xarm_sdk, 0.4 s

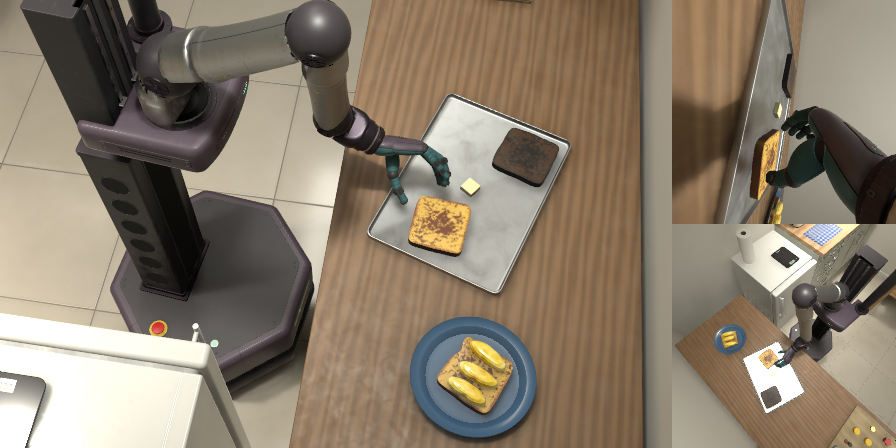R 533 33 872, 54 -55 -63, 74 67 5, 70, tips 15 4 125, 22 89 125, 4 89 125, -13 90 122, -27 91 108. Base. Camera 629 -867 2355, -14 46 -88, 96 26 -2
arm.set_servo_cartesian([532.7, 33.3, 871.8, 175.0, 50.7, 128.2])
arm.set_gripper_position(616)
arm.move_thumb(14.6, 4.4, 124.7)
arm.move_index(21.5, 89.0, 125.2)
arm.move_middle(3.6, 89.0, 125.3)
arm.move_ring(-13.0, 89.5, 121.9)
arm.move_little(-27.4, 91.4, 108.4)
base.move(0.0, 0.0, 0.0)

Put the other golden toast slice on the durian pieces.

arm.set_servo_cartesian([545.1, 21.0, 848.5, 175.0, 50.7, 128.2])
arm.set_gripper_position(617)
arm.move_thumb(14.7, 4.2, 124.7)
arm.move_index(21.5, 89.1, 125.2)
arm.move_middle(3.7, 89.2, 125.3)
arm.move_ring(-12.9, 89.7, 121.9)
arm.move_little(-27.4, 91.6, 108.6)
base.move(0.0, 0.1, 0.0)
